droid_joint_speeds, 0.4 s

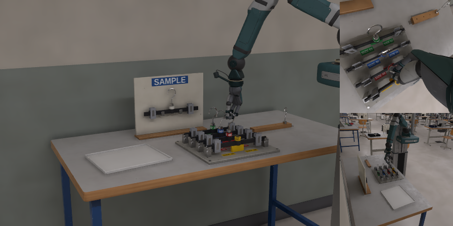R joints 55 50 107 23 103, 357 -378 154, 56 23 -80, -74 -30 -60, 0, tips 13 43 122, 20 49 125, 4 49 124. Torso joints 817. Base. Camera 1334 1128 593, -41 -88 -23, -91 42 -1

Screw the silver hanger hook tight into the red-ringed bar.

[-0.12, -0.03, 0.09, -0.06, 2.20, 1.00, 0.000, 0.000, 0.000, 0.001, -0.003, -0.001, 0.000, 0.000, 0.000, 0.000, 0.000, 0.000, 0.000]
